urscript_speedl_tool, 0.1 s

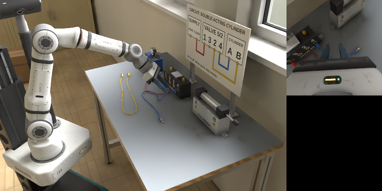R 65 657 1082, 63 76 -16, -24 0 -97, 30. Base. Camera 765, -3 54 84, 100 6 0

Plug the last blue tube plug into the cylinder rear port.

speedl(in_tool([-0.012, 0.065, 0.008, -0.46, 0.04, 0.53]), a=5)
rq_move(184)
set_base([0.000, 0.000, 0.00])
